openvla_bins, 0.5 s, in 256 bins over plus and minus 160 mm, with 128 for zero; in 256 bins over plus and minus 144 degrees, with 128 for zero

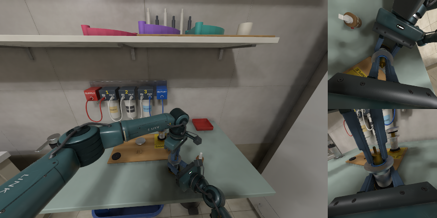R 48 266 540, -60 -19 78, 79 -27 55, 40. L 52 218 511, -2 89 46, -66 34 -67, 18. Base. Camera 521, 0 -89 -45

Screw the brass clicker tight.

128 128 128 128 128 128 70 128 128 128 126 175 153 0 128 128 128
